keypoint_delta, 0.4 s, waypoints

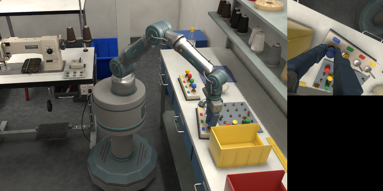R 330 947 1164, -2 100 0, -21 -1 98, 24. Camera 1025, 0 56 83, 100 0 0

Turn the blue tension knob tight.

R512500497470499517534500481
